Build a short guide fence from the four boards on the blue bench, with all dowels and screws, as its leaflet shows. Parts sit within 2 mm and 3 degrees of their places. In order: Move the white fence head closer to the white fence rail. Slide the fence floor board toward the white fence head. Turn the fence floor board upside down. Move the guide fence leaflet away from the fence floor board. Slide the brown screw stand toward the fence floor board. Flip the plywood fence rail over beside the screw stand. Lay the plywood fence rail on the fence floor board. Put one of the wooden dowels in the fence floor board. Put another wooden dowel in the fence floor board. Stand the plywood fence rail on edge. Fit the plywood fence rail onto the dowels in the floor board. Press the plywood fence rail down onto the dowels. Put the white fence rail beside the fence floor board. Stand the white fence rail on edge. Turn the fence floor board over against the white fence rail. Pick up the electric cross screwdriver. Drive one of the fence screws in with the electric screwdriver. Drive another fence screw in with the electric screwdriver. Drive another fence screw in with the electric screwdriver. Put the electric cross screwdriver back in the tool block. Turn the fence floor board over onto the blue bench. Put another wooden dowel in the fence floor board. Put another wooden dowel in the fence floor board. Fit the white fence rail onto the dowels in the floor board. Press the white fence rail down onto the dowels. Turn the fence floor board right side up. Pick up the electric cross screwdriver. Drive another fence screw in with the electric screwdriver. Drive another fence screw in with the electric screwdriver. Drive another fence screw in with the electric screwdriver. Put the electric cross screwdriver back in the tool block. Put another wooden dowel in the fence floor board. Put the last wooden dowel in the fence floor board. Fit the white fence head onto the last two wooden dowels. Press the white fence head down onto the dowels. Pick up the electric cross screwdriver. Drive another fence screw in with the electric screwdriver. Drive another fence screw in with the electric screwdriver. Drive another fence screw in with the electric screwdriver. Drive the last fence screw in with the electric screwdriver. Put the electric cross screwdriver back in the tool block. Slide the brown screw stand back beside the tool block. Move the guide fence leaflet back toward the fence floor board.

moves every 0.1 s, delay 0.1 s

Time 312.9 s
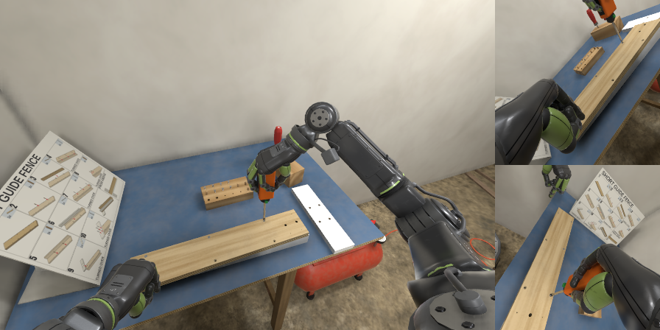C539 R513609359497600503401498483016t506529622i520540615m505578628r488579621l469565609e585592318 L450628304504596526487526404000t521456580i517452624m506456575r490460566l478462559e411626212

hold
hold
R500514501
hold
hold
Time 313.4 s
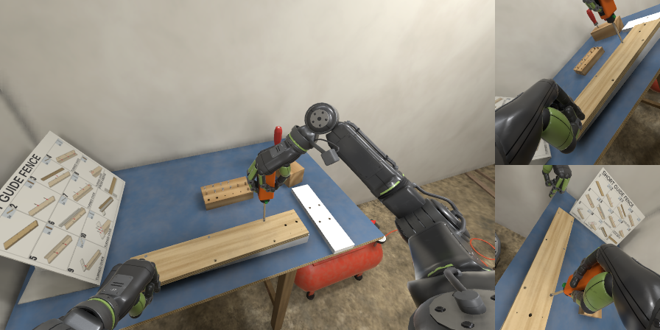C539 R513609359497600503401498483016t506529622i520540615m505578628r488580621l469565609e585592318 L450628304504596526487526404000t521456580i517452624m506456575r490460566l478462559e411626212

R500514501
hold
hold
R500514501
hold
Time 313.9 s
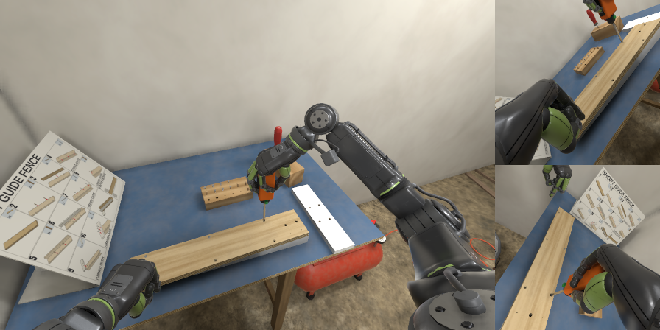C539 R513610359497600503401498483016t506529622i520540615m505578628r488580621l469565609e585593318 L450628304504596526487526404000t521456580i517452624m506456575r490460566l478462559e411626212

hold
R500514501
hold
R500514501
hold
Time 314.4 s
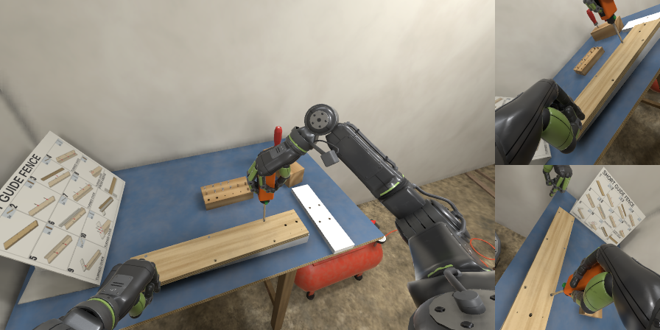C539 R513610359497600504401498483016t506529622i520540615m505578628r488580621l469565609e585593318 L450628304504596526487526404000t521456580i517452624m506456575r490460566l478462559e411626212

R500514501
hold
R500514501
hold
R500514501
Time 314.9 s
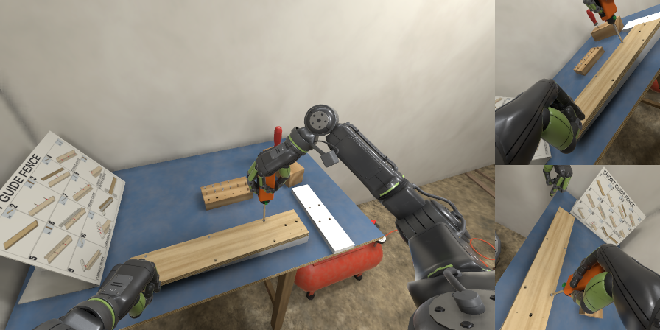C539 R513610359497600504401498483016t506529622i520540615m505578628r488580621l469565609e586593317 L450628304504596526487526404000t521456580i517452624m506456575r490460566l478462559e411626212

hold
R500514501
hold
R500514501
hold
